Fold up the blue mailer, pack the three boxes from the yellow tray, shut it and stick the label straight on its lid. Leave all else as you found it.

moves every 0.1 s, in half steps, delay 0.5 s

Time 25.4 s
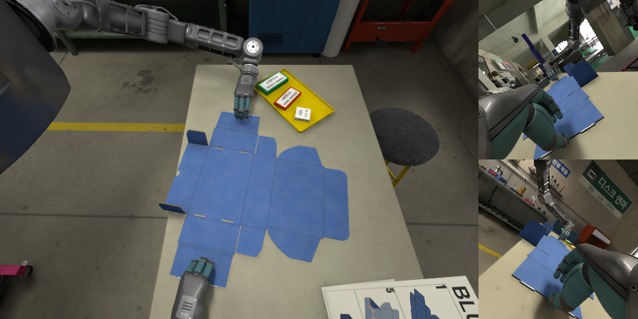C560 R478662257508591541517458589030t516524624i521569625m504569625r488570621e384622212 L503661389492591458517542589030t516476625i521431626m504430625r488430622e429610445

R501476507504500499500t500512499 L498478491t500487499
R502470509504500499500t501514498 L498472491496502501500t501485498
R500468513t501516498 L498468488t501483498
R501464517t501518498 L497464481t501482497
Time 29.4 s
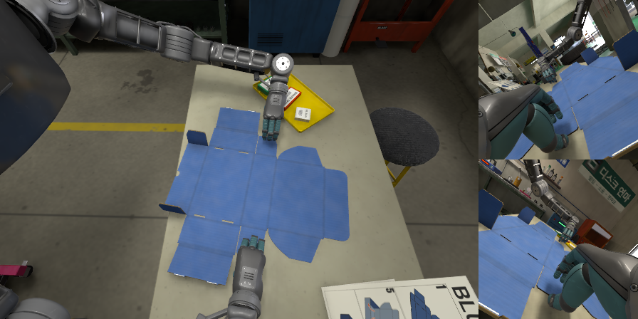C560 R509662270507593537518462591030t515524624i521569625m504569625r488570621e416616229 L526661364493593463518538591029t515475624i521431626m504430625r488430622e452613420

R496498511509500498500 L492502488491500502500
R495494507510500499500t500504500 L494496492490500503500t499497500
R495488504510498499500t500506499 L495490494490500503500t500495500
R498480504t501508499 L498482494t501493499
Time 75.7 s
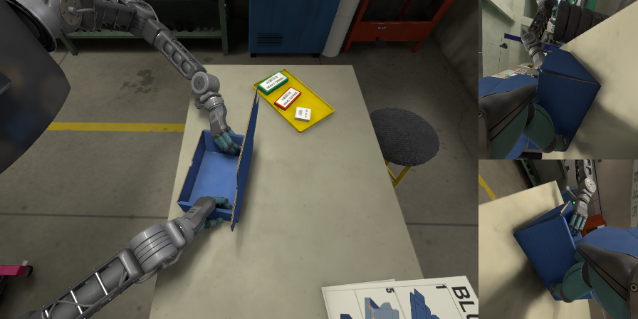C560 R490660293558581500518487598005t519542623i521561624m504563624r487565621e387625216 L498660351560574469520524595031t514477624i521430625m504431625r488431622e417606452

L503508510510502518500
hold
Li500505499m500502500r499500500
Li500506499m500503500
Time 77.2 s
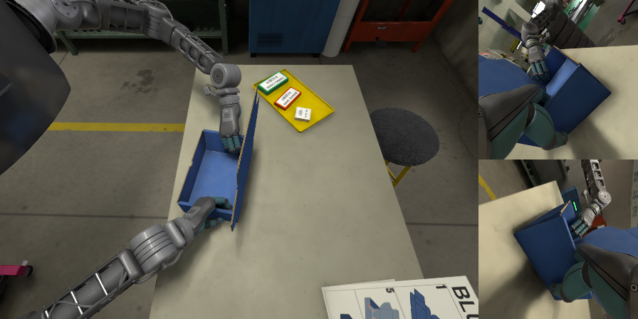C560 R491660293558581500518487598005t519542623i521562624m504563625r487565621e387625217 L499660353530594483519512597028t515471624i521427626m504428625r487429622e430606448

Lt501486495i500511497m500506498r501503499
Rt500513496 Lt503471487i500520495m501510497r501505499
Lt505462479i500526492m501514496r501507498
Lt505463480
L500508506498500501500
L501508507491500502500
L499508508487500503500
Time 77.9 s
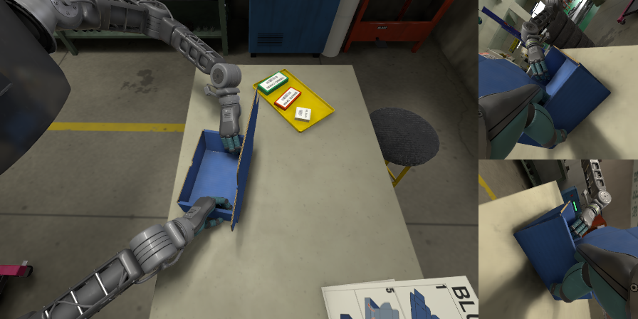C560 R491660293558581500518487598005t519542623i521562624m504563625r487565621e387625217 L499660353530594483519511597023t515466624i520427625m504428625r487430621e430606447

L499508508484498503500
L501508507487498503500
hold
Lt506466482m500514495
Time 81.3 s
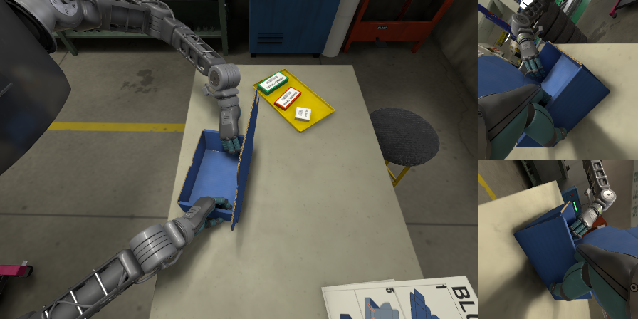C560 R490660293558581499518488598005t520542624i521562624m504563625r488565621e387625217 L500660353532594492520501598020t516464623i521429625m504430624r487432621e432605447

L501506507487500503500
L500504506490500501500t505468483
hold
L500504503497498500500
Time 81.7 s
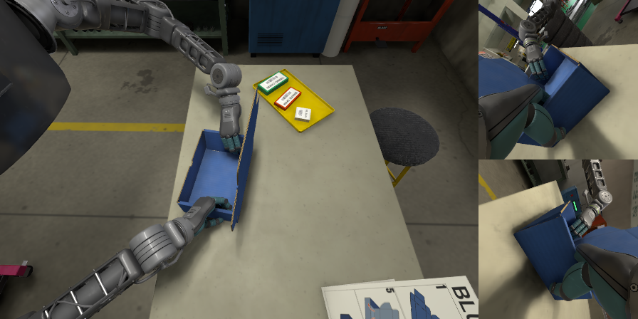C560 R490660293558581499518488598005t520542624i521562624m504563625r488565621e387625217 L500660354530594484520510598019t515463623i521428625m504429625r487430621e430605448

hold
hold
L498504504493500501500
L500502506484500503500
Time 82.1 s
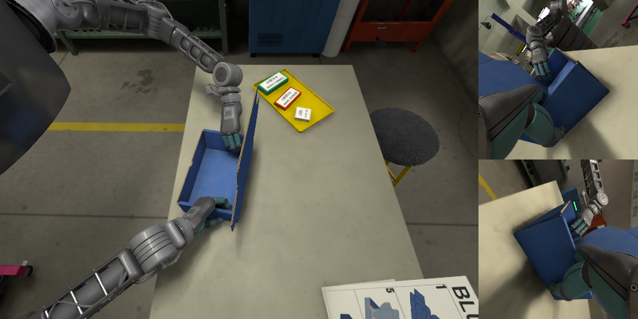C560 R490660293558581499518488598005t520542624i521562624m504563625r488565621e387625217 L500661354529593477520518596016t515461622i521430625m504430625r488430621e428606448

L501502507480500504500
L500502506480500504500t506471485m500512496r501509498e486508499
L501500504481500503500
L501500504481498503500
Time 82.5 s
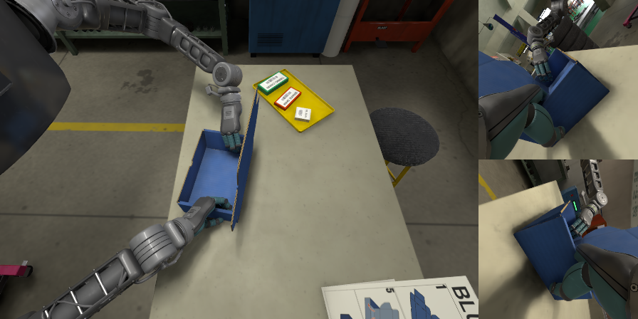C560 R490660293558581499518488598005t520542624i521562624m504563625r488565621e387625217 L500661354529593476519519596015t515461622i521430625m504430625r488430621e428606448

Li499518493m501509496r500509497
hold
hold
L501498502493502501500
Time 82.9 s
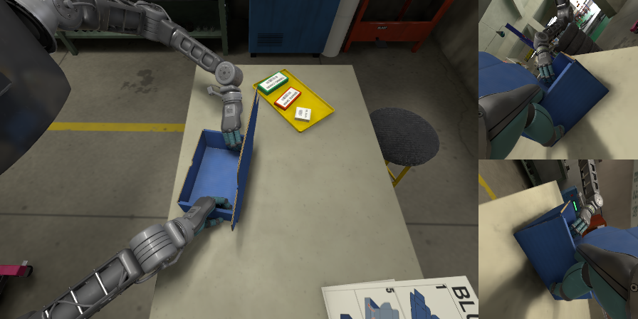C560 R491660293558581499518488598005t520543624i521562624m504564625r488565621e387625217 L500661355526590465519531593011t515459621i521433625m504432624r488431622e425608448

Lt506473486i500516494m500507497r500507498
Lt506481491i500511496m500505498r500506498
Lt505488496i500507498m499503499r500505498
L499500498503502500500t504495499i500503500m499501500r501504499
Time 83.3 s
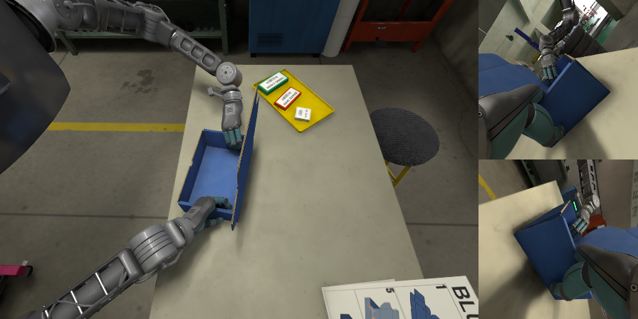C560 R491660293558581500518488598005t520543624i521562625m504564625r488565621e387625217 L500661355526589462517534592010t514459621i520435624m505433624r488431622e424609448

L499500496516502500500t504498500i500501500m500500499
L499502493524502498500t503499500i499500500m500500499
L498504491529502497500t502500501i500499500r500505498
L498506491531502497500t501501501m500499501r500504499
L498506491533500498500i500499500m500498501r500502500
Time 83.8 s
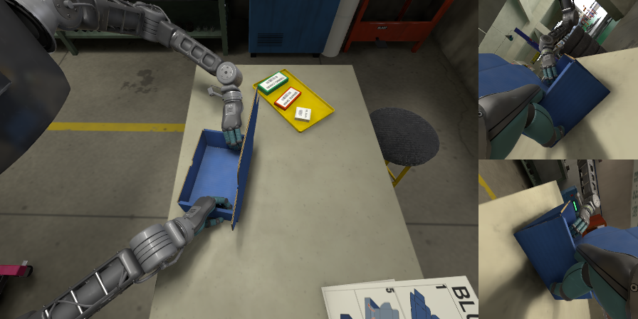C560 R491660293558581500518488598005t520543624i521562625m504564625r488565621e387625217 L500661355526589462517534592011t515460622i521434624m504433624r487431622e425609448

L498506494523500499500t500497500i500501500m500500501r500498501
L497506497t500497499r500498501
Lr499499501
hold
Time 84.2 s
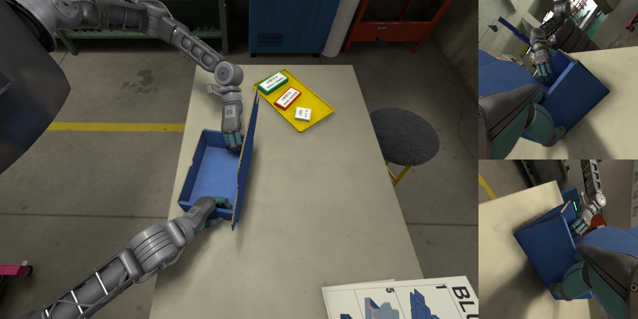C560 R491660293558581499518488598005t520543624i521562625m504564625r488565621e387625217 L500661355527593476519519596014t515462622i520433625m504432624r488433621e429605448

hold
Lt501494498i500503499m500501499r500502500
Rt500513494r500498499 Lt503482493i500510497m500505498r501504499
Lt505469485i500518494m500509497r501506498
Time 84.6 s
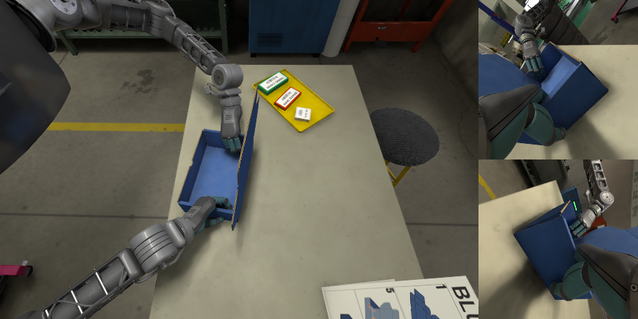C560 R491660293558581499518488598005t520543624i521562625m504564625r488565621e387625217 L500661354529595491519503598015t515463623i521433625m504431625r488433621e433604447

Lt506465481i500520493m500510497r501506498
L499502498493500501500i499520493
L497502500488500502500
L496500498484500500500t505468482i499516494m501507498r500504499
L497500497484500500500
L497500497483500501500m501507497r500505499
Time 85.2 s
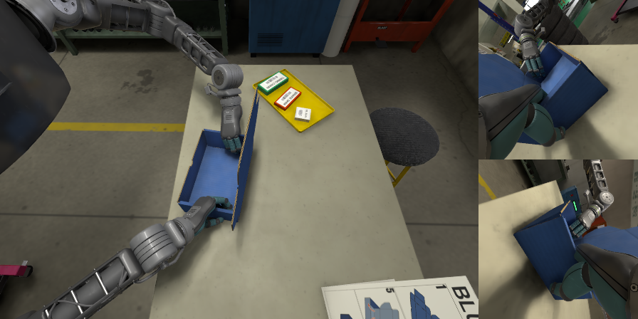C560 R491660293558581499518488598005t520543623i521562625m504564625r488565621e387625217 L500661355528595491519503598010t515461622i521435624m504435624r488435621e433604447

L497500497483500501500i499517493r500506498
L497500497483500501500
L497498500483498501500
L497498500482498500500
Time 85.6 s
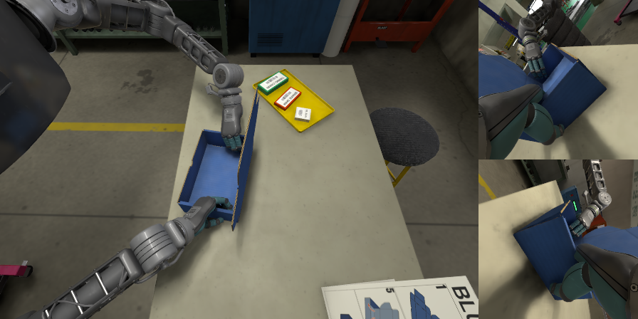C560 R491660293558581499518488598005t520542623i521562624m504563625r488565621e387625217 L500662355528595486519509598003t515457622i521439624m504438623r488437621e431604447

L499498498483500499500
L499498498489500499500
hold
hold
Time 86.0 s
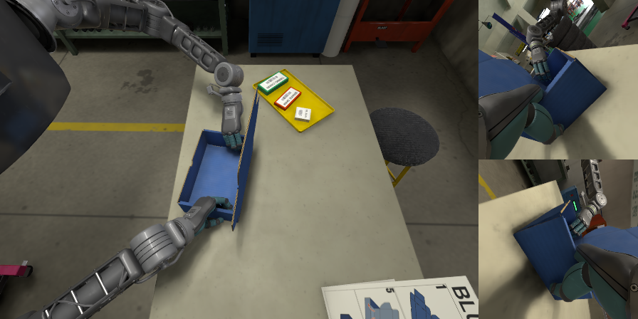C560 R491660293558581499518488598005t520542623i521562624m504563625r488565621e387625217 L500662355527593476519519596003t515456622i521439624m505437624r487436622e429605448

Lt507471484i499514494r501508497
L500498500493502498500t506478490i499510497m500505498r501507498
Ri499493498m501496499r500499500 L497498497497500487500t505484493i500506498m500503498r500506498
L495500497501498473500t504487495i500504499m500502499r500505498e483486517
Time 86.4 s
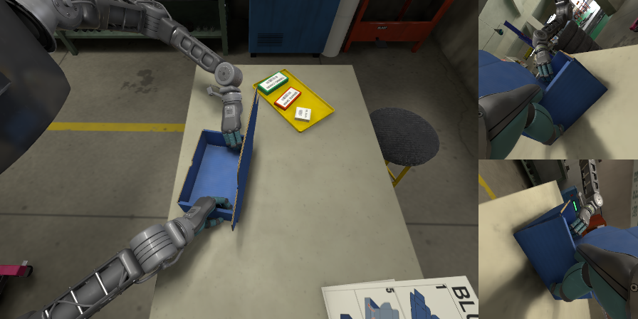C560 R491660293558581500518487598005t520542623i521562624m504563625r488565621e387625217 L500662355527591470518526595003t514457622i521440624m505437624r487436622e427606449

L492502494506496461500t503490496i500503499m500501499
R500510500 L491504492508494454500t503492497i500502499
L489510491509494455500t502494498
L487520490508496459500t500494498i500501499m499501499r500505498
L487528490504498471500t497493498i499503500m499501500r500503499
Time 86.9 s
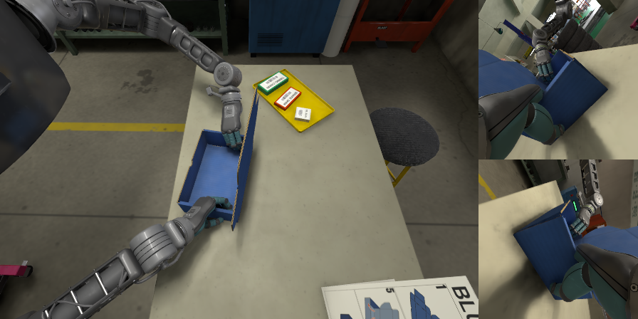C560 R491660293558581500518487598005t520542623i521562624m504564625r488565621e387625217 L500662355530591471518525595004t515458622i520439624m505437624r488435622e426605449

L482536491
L484542493t495493498i500502500
L484548493
L482550494
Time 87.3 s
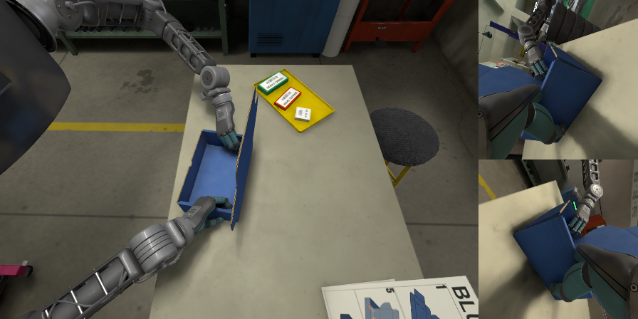C560 R491660293558581499518488598005t520542623i520562625m505563625r488565621e387625216 L501661355552582478519514597006t519458622i521438624m505436624r488435622e423601453

L482554494
hold
hold
Rt500512496i500496499m500498499 Lt496494498
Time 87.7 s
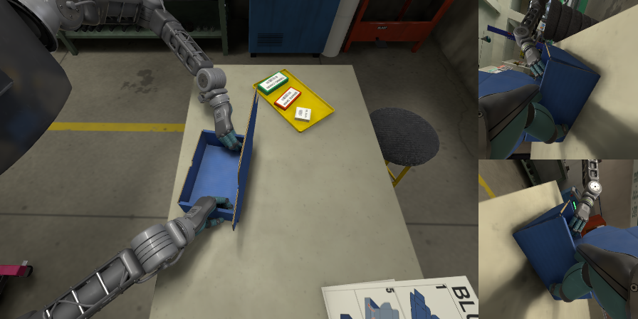C560 R491660293558581500518487598006t520542623i520561624m505563625r488565621e387625216 L501660355558578477520514597007t522460623i521439625m504437624r488436622e423600454

Rt500504499i500499500m500499500 Lt499498499i500500499r500501500
Rt500499500i500501500m500501500r500501500 L485554495t500501500i500499500m500499500r500499500
Rt500497500i500503500m500503500r500504500 Lt500503500i500496500m500496500r500496500
Rt500495500i500505500m500506500r500506500 L483554496t499505500i500494501m500494500r500494500
Rt497484500i500511500m500509500r500509500 Lt496515501i500492501m500493501r500493500
Rt495481500i500508500m499505500r500504500 Lt494516501m500496501
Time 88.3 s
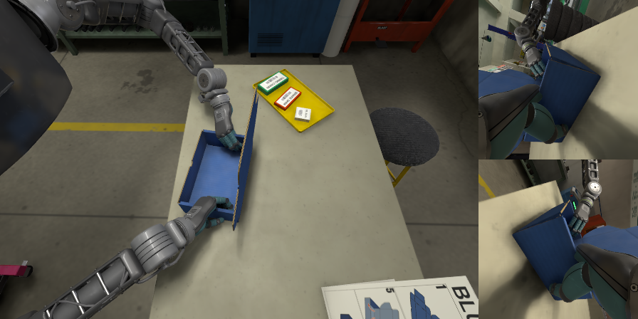C560 R491660293558581500518487598006t520541623i520561625m505563625r488565621e387625216 L501661355557579477519514597007t521460623i521439624m504437624r488436622e423600454

Rt495487500i500504500m499503500r500501500 Lt495511501i500496501
Rt497496500 Lm500499500
Lt498500500
L479552497t499500500
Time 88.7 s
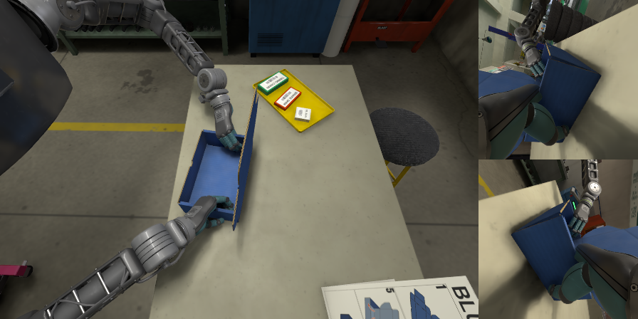C560 R492660293559581500518487598015t521537624i520565625m505567625r488570621e387625216 L501660354558578476521514597016t522465623i521434624m504432624r488432622e423601454

L479532497508492491500
R490508495 L479512497508492494500
R484500503497500497500 L479500494502492493500
R482492513496500493500 L485494495498494488500
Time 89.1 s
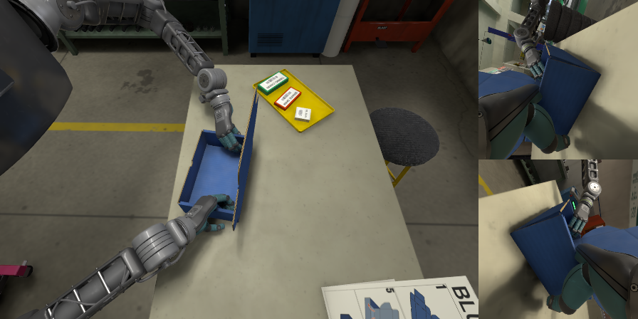C560 R492660294559581500518487597034t515522624i520571625m504571625r488572621e387625216 L501660354558578476521514597033t516478624i521429626m504429625r488428622e423601454

R486494514498500491500 L498490501
R498496510 L504494505501498492500
hold
hold
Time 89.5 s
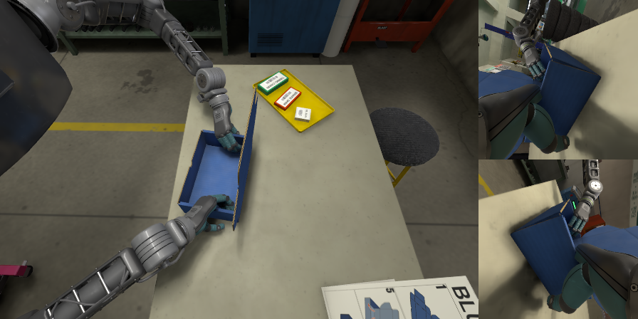C560 R491660293560580500518487598034t515522624i520571625m504571625r488572621e387626217 L499660354557580479518513597034t515478624i521429626m504429625r488428622e423600454

hold
hold
L501502502
R500506500 L503502500
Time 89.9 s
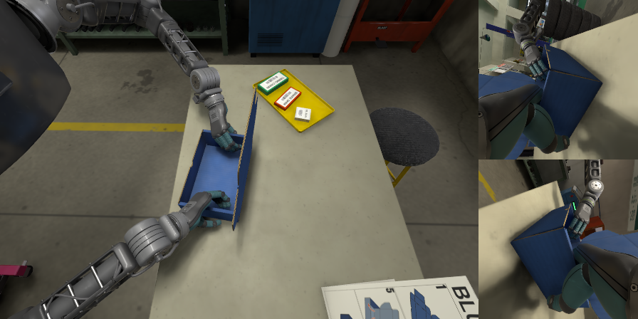C560 R489659295563578499517487598034t515522624i520571625m504571625r488572621e385626217 L499659354561576480517512598034t515478624i521429626m504429625r488428622e421600455

R500506500
hold
hold
hold
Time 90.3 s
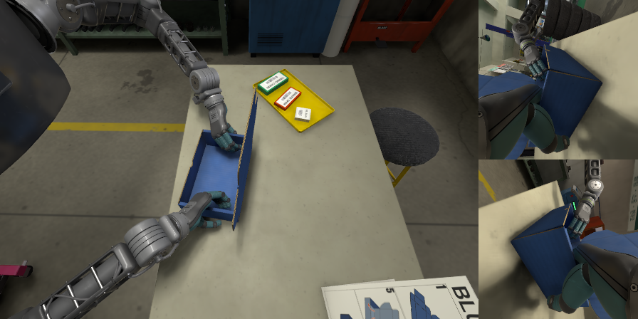C560 R489659295563578499517487598034t515522624i520571625m504571625r488572621e385626217 L499659354562576480517512598034t515478624i521429626m504429625r488428622e421600455

R498496501502500499500 L500500500
R497488503502500496500 L500498500499500498500
R494472502505500496500 L500496500
R493456501504500499500 L499494498497500500500
R493436498507498505500 L499490498
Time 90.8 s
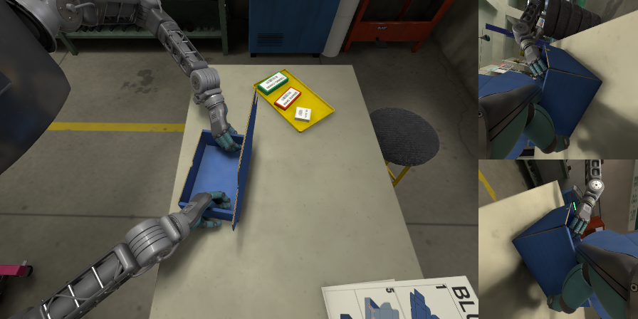C560 R489659295563578499517488598034t515522624i520571625m504571625r488572621e385627217 L499659354562576480517512598034t515478624i521429626m504429625r488428622e421600455

R490422495506494508500 L499484498
R487412488508484509500 L497480500498500501500
R482414482509476508500 L497476500497500503500
R478414474512468508500e513452460 L496472498497500505500
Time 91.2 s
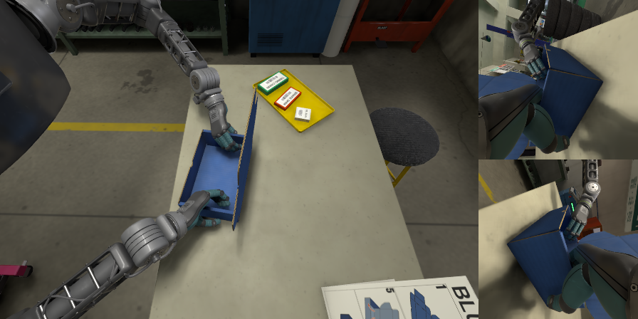C560 R489656296564577500517485597034t515522624i520571625m504571625r488572621e384626217 L499658354562576479517513598034t515478624i521429626m504429625r488428622e421599455

R477416473512460505500e508460467 L497466500497500505500
R484416469514456504500 L497464503500502506500
R494420468515456503500 L498464504500502506500
R511424467515456503500 L500468503500502506500
